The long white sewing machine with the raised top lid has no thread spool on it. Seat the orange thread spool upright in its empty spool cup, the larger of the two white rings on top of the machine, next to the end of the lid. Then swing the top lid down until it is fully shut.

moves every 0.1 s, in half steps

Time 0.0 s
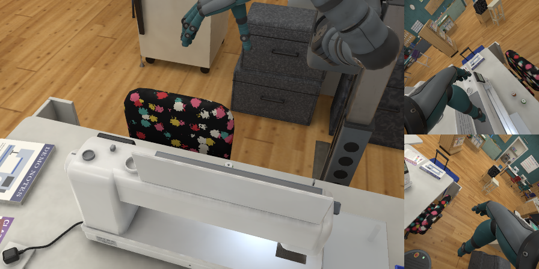C545 R542597513500600501404499529096t515488623i521606624m504606625r487607622l472604602e597564565 L512597414500600500596500471096t515512623i521394624m504394625r487393622l472396602e589591397

R506504502 L508502501m500501500r500501500
L510512503502496500500t500497501i500502501l500501500
L512540505504488502500t500492502i500504501m500502500r500503500l500502501
R504500500 L514566507508482503500t500498500i500501500m500501500e495536484
L513582509510476503500t500490502i500506501m500505500e503548480
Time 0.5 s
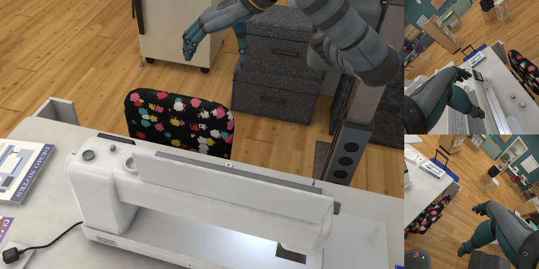C545 R542597513500600501404500529096t515488623i521606624m504606625r487607622l472604602e597564565 L512607415499600504598502481095t515507624i521397625m504396625r488396622l472397603e591599393

L511590513510472505500t500501500i500502500m500504500r500503500l500502501e507542484
L511592515512472505500
L511596513512472505500t500501499i500501500m500503500r500503500l500500501
L511600513512470505500t500496501i500503501m500501500r500503500l500502501
L509602515512468505500t500501500i500501500r500501500l500501501
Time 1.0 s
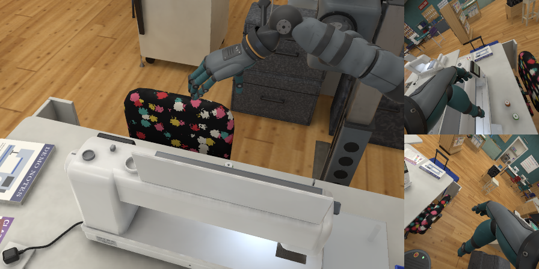C545 R542597513500600501404500529096t515488623i521606624m504606625r487607622l472604602e597564565 L513634419492598516599507510088t515504625i521402626m504401625r488401622l472401605e606607391

L509604515514468505500t500498500i500501500m500501500r500503500
L509604513514468507500t500490501i500504501m500504500r500505500l500502501
L509602513514468507500t500500499i500502500m500503500r500503500
L511604513514468505500t500500499i500503499m500505500r500505500l500504502
L511604513514468505500t500501499i500501499m500505500r500503500l500503501
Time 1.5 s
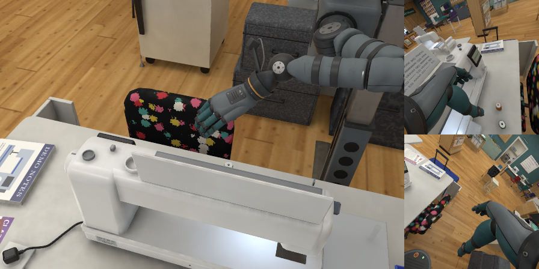C545 R542597513500600501404500529096t515488623i521606624m504606625r487607622l472604602e597564565 L514663424481595525591507541081t515502625i521406625m504405625r488406622l472405607e612605393

L509602513514468505500t500497500i500504500m500505500r500505500l500504502
L507602513514466507500t500496500i500504500m500504500
L505602512512466507500t500496500i500505500m500505500r500504500l500503501
L507604515512468507500t500496500i500504500
L507604515512468507500t500497500i500505500m500504500r500504500l500504501
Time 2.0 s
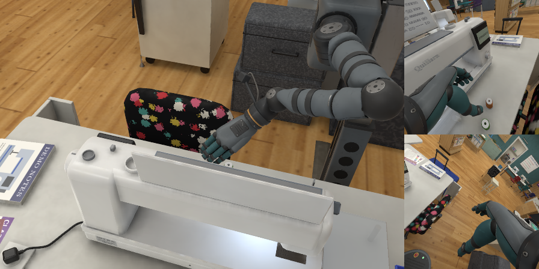C545 R542597513500600501404500529096t515488623i521606624m504606625r487607622l472604602e597564565 L515688428470591529576504565069t515496625i521411625m504412625r488411621l472410609e597616389

L507598515512470507500t500496500
L507590513512474505500i500503500m500503500r500503500
L507570509510480503500t500496500
L508546507506486502500t500494500i500504500m500502500
L508522503t500501500i501500500m499500500
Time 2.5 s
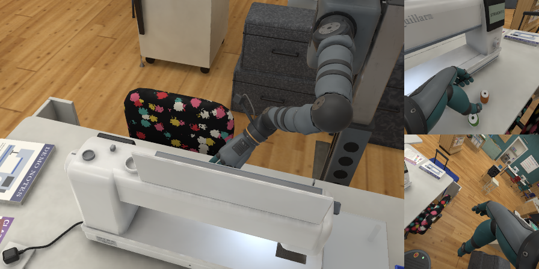C545 R542597513500600501404500529096t515488623i521606624m504606625r487607622l472604602e597564565 L515709432460586530560500580058t515490625i521417625m504416625r488415621l472412609e576626390

Lt500500499i500499500m500499500
Lt500501500m500499500
L504502500
L500508502t500499500r500503500l500503500
L491524509t500494500i500503500m500502500
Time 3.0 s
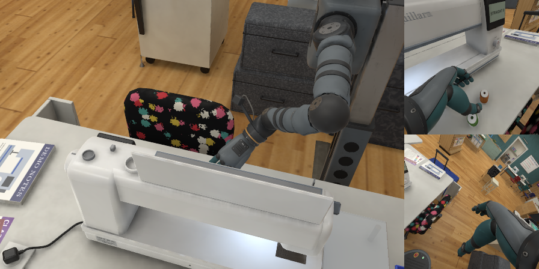C545 R542597513500600501404500529096t515488623i521606624m504606625r487607622l472604602e597564565 L515710432460586530560500580060t515491625i521416625m504415625r488416622l472414609e575626391

L483542517t500497500m500503500r500503500
L478552523t500495500i500505500m500505500r500505500l500504500
L478552523t500496500i500505500m500505500r500505500
L483544517i500505500m500505500r500505500l500504500
L491534511t500496500i500505500m500505500r500504500l500504500e462536529
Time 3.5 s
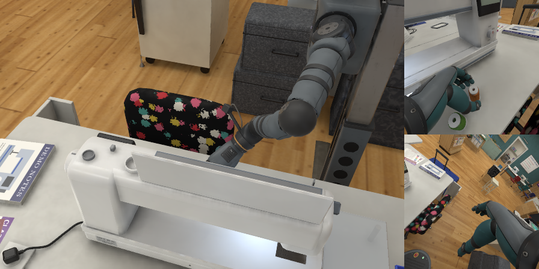C545 R542597513500600501404500529096t515488623i521606624m504606625r487607622l472604602e597564565 L508722437460586530560500580047t515484624i521423625m504422625r488423622l472419609e562635397

L500518504t499500500i500501500m500501500l500504500
L504506500t500494500i500503500m500501500
Lt500498500i500501500m500502500
Lt500496500i500503500r500505500l500505500
Lt499500500i500501500m500501500r500503500l500503500
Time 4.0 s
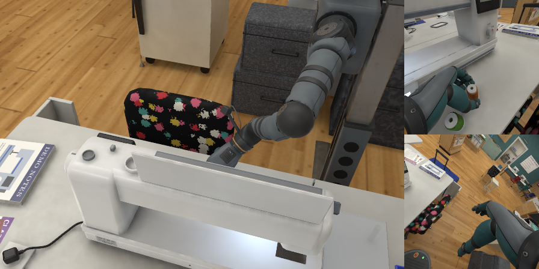C545 R542597513500600501404500529096t515488623i521606624m504606625r487607622l472604602e597564565 L507724438460586530560500580038t515479625i521427625m504426625r488428622l472426609e561637398

Lt500494500i500506500m500505500r500505500l501504500
Lt500489500i500511500m500510500r500505500l501505500
Li500510500m500512500r500505500
Lt500493498i500504499m500502499r500505500l500506500
Lt501486496i500505498m500501499
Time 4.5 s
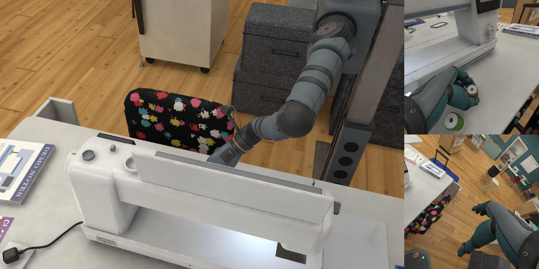C545 R542597513500600501404500529096t515488623i521606624m504606625r487607622l472604602e597564565 L507724438460586530560500580024t515473625i521434626m504432626r488435622l473433610e561637398

Lt502481493i500507497m500502498
Lt501483495m500504498
Lt501484495i499511497m500507498r500503500l500502500
Li499512497m501508498
hold
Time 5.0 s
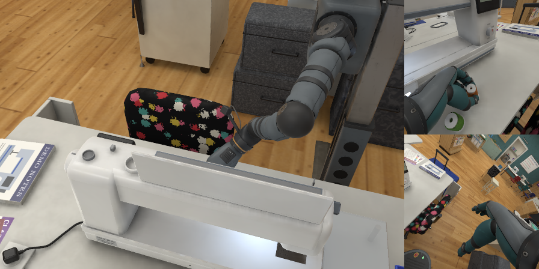C545 R542597513500600501404500529096t515488623i521606624m504606625r487607622l472604602e597564565 L507724438460586530560500580022t516470624i521434625m504431625r488439622l472436610e561637398

hold
hold
hold
L508502499
L510504499
hold
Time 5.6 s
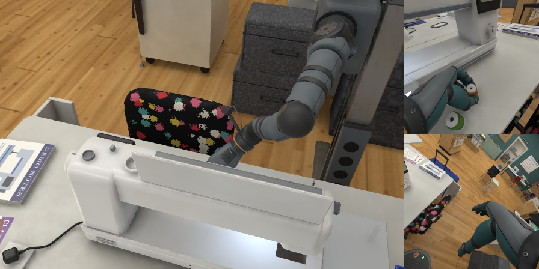C545 R542597513500600501404500529096t515488623i521606624m504606625r487607622l472604602e597564565 L508724438460586530560500580022t516470624i521434625m504432625r488439622l472436610e561637398

L506504500
hold
hold
L506480500498494500500
L506454500500488500500
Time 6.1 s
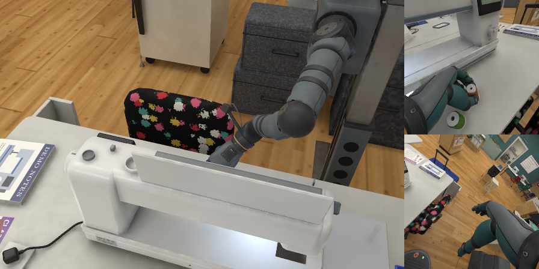C545 R542597513500600501404500529096t515488623i521606624m504606625r487607622l472604602e597564565 L508721438459587528557500582022t516470624i521434625m504432625r488439622l472436610e561636398

L502428498500482500500
L500412496500476500500
L497404492500472500500
L493404485498470500500
L489406479498470500500
